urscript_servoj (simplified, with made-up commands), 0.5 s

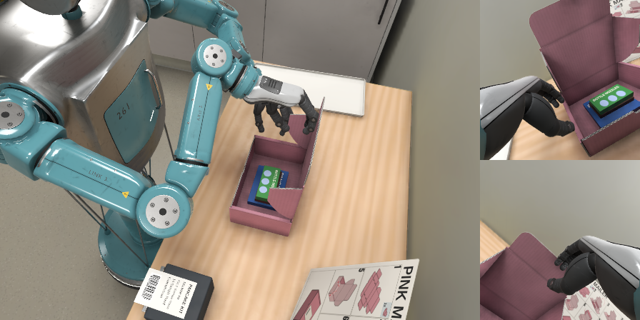R joints 77 8 -58 112 13 -109 61, 535 -6 298, 39 0 -92, 92 2 39, 30, tips 15 24 124, 21 69 126, 4 69 125. L joints 42 47 -52 132 22 -73 75, 464 129 114, 15 -33 -93, -99 -3 -15, 44, tips 15 -17 125, 22 -77 125, 4 -77 125. Torso joints 303. Base. Camera 568 -504 848, -17 56 -81, 96 29 0
right: servoj([1.3359, 0.1462, -1.0153, 1.9542, 0.2321, -1.8974, 1.0638])
right: rq_move(174)
right: set_thumb([0.015, 0.024, 0.124])
right: set_index([0.021, 0.069, 0.126])
right: set_middle([0.004, 0.069, 0.125])
left: servoj([0.7380, 0.8238, -0.9106, 2.3052, 0.3844, -1.2739, 1.3114])
left: rq_move(137)
left: set_thumb([0.015, -0.017, 0.125])
left: set_index([0.022, -0.077, 0.125])
left: set_middle([0.004, -0.077, 0.125])
set_torso([0.303])
set_base([0.000, 0.000, 0.0000])

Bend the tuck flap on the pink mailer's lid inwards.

right: servoj([1.5543, 0.1938, -1.1234, 1.7307, 0.4654, -1.7176, 1.1428])
right: set_index([0.021, 0.070, 0.126])
right: set_middle([0.004, 0.069, 0.126])
left: servoj([0.7355, 0.7680, -0.9084, 2.2145, 0.4799, -1.3268, 1.3596])
left: set_index([0.022, -0.076, 0.125])
